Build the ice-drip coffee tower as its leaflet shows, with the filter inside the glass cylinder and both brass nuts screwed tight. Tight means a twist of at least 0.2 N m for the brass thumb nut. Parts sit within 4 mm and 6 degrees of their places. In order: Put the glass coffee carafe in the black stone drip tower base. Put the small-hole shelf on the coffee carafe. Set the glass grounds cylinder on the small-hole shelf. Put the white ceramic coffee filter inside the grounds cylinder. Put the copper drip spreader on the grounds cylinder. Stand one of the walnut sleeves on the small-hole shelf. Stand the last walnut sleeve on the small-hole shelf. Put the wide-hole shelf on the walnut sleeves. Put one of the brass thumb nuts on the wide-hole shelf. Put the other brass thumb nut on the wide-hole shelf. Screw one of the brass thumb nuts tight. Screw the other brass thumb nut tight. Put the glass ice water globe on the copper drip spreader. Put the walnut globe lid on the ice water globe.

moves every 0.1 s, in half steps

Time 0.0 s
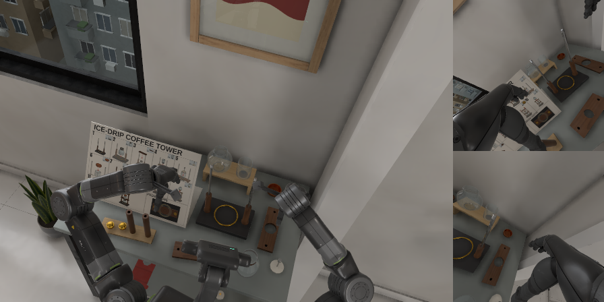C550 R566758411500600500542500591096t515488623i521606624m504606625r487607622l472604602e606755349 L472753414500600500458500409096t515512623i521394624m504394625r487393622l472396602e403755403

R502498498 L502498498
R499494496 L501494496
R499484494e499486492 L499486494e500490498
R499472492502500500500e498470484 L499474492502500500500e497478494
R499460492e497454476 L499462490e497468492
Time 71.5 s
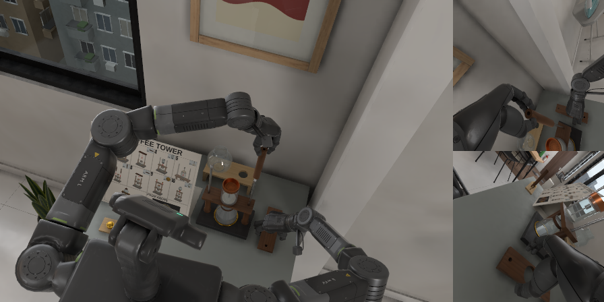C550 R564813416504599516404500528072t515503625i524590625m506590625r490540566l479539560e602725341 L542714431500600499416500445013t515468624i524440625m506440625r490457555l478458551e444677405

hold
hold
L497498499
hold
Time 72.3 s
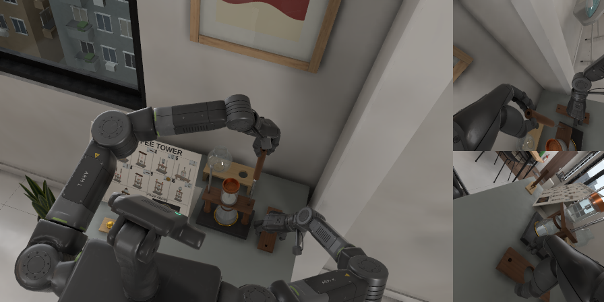C550 R563813416505599516404500528072t515503625i524590625m506590625r490540566l479539560e602725341 L542716432501600500417500445013t515468624i524440625m506440625r490457555l478458551e444678405

L497510499
L496510497
L496510497
L496508497
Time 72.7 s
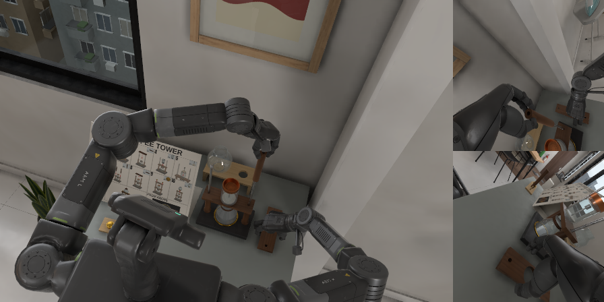C550 R563813416504599516404500528072t515503625i524590625m506590625r490540566l479539560e602725341 L543718432501600500417500445013t515468624i524440625m506440625r490457555l478458551e444679406

hold
hold
hold
L495514498502500499500
L494532496503500496500e490510507
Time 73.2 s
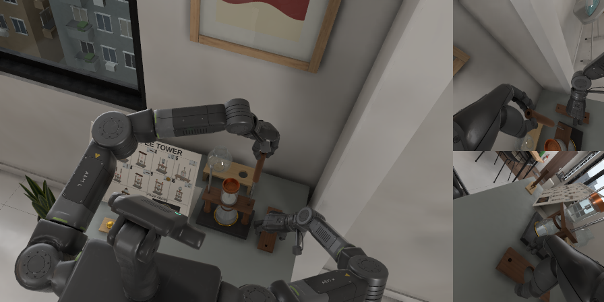C550 R563813416504599516404500528072t515503625i524590625m506590625r490540566l479539560e602725341 L542719432501600500417500445013t515468624i524440625m506440625r490457555l478458551e444680406

L491550495e485516510
L494556496
L495568498
L496574497e499546512
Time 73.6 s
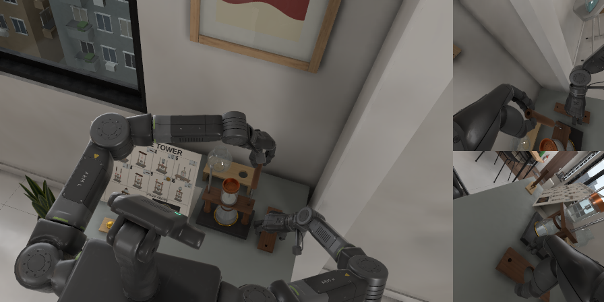C550 R563813416505599516404500528072t515503625i524590625m506590625r490540566l479539560e602725341 L542730432502600501417502445013t515468624i524440625m506440625r490457555l478458551e441684408

L496578497e500562513
L496580497e501558511
L497580499
L499574498
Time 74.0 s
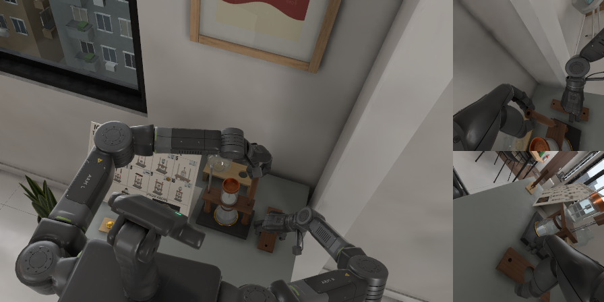C550 R563813416504599516404500528072t515503625i524590625m506590625r490540566l479539560e602725341 L542743431502600501417502445013t515468624i524440625m506440625r490457555l478458551e441694410

L498562496e504546503
L498546496e504552503
L497530499
L497520499t501486496i499508498m500508497
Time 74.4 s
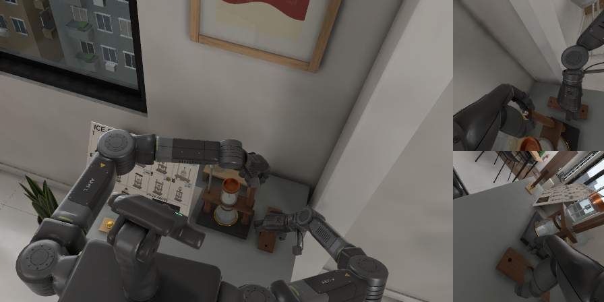C550 R563813416504599516404500528072t515503625i524590625m506590625r490540566l479539560e602725341 L542756431502600501417502445013t515468624i524440625m506440625r490457555l478458551e441703411

L497508499502500499500t501495499i499503499m500503499
Lt500501500i500499500m500499500
Lt500501500i500498500
Lt500501500i500498500m500498500
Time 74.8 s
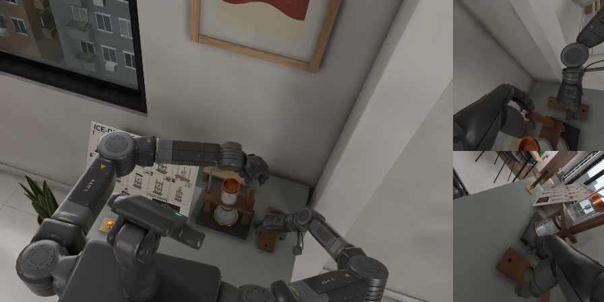C550 R563812416505599516404500528072t515503625i524590625m506590625r490540566l479539560e602725341 L542757431502600502417503445016t515470624i524438626m506439626r490457555l478458551e441704411

Lt500502500i500497500m500497500
Lt500503500i500496500m500496500
Li500497500
Lt500501500i500498500m500497500r500501502l500500502
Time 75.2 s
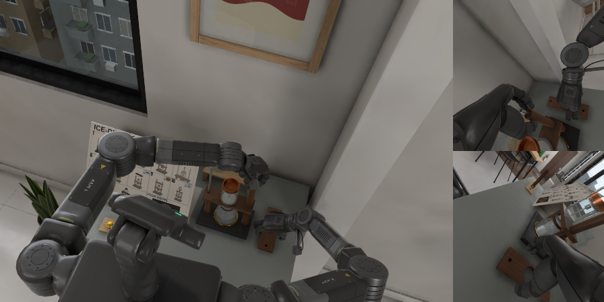C550 R563813416504599516404500528072t515503625i524590625m506590625r490540566l479539560e602725341 L542757431502600501417503445022t515472624i524435626m506435626r490457555l478458551e441704411

Lr500502506l501502505
L497492499m500499500r500502504l500502503
L497474499r500502507l501502505
L495450498t500502500i500498500m500498500l500500503
